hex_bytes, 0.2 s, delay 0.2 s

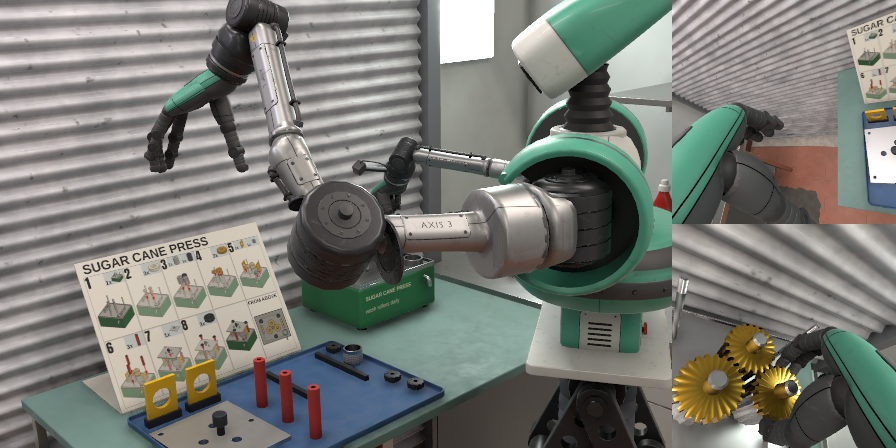R 91 535 1911, -2 100 0, -29 0 96, 53, tips 15 12 124, 24 79 125, 7 79 125, -10 43 56, -22 42 51. L -194 213 1127, 0 100 0, 95 0 -33, 96, tips 15 12 123, 21 -106 124, 4 -106 125, -13 -107 122, -28 -104 102. Base. Camera 739, -1 26 96, 100 4 0

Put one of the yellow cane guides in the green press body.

8008008008008008005528008138018008008008008008008017F58257F47F4834800800800800800800000800800800800800800800800800800800800800800800800800800
